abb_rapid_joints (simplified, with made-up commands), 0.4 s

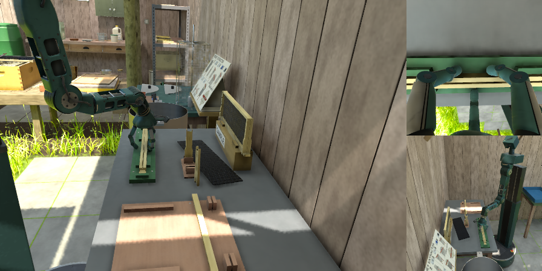R joints -5 1 88 16 -53 153, 444 50 26, -1 -2 -100, -90 -43 2, 58, tips 0 -37 152, 31 18 153, -33 19 152. Torso joints 832. Base. Camera -162 -922 554, 65 66 -38, 73 -68 5
MoveAbsJ [-4.6,1.3,87.6,15.6,-52.8,153.1], v10, fine, tool0;
g_MoveTo 57.8;
Set_thumb [0.0,-36.7,152.5];
Set_index [31.5,18.2,152.7];
Set_middle [-33.4,19.3,152.0];
Set_torso [831.5];
Set_base [0.0,0.0,0.0];

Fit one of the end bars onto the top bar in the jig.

MoveAbsJ [-3.8,1.2,93.6,14.6,-58.5,155.0], v80, fine, tool0;
g_MoveTo 54.8;
Set_thumb [0.0,-35.3,152.4];
Set_index [31.0,17.7,153.0];
Set_middle [-31.1,18.0,152.5];
Set_base [0.3,0.0,0.0];
